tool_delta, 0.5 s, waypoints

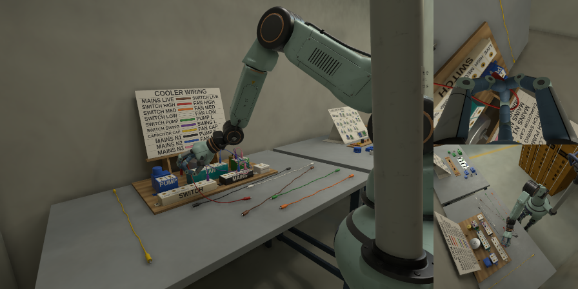R -156 269 822, -83 54 17, -44 -80 40, 0, tips 0 -8 130, 8 1 134, -8 2 134. Base. Camera 1227, -1 22 98, 100 6 0

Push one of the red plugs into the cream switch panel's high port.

R483504556493494469504t500509494i479491481m520491482 B500500500
